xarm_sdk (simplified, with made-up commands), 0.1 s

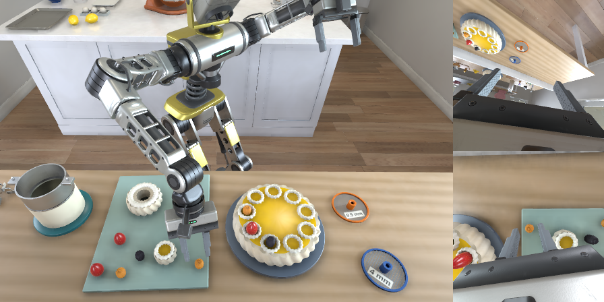R 529 -516 80, 32 -20 -93, -52 -85 0, 38. L 480 105 385, 56 -26 -79, 42 91 0, 110. Camera 768 -677 692, -49 52 -70, 72 69 1
right.set_servo_cartesian([528.6, -516.1, 79.6, 179.8, -22.0, -31.3])
right.set_gripper_position(297)
left.set_servo_cartesian([480.1, 105.0, 384.8, 179.9, 38.2, 155.1])
left.set_gripper_position(850)

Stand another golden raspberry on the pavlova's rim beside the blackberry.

right.set_servo_cartesian([529.5, -514.2, 69.6, 179.8, -22.1, -31.2])
left.set_servo_cartesian([480.2, 105.0, 384.8, 179.9, 38.2, 155.2])
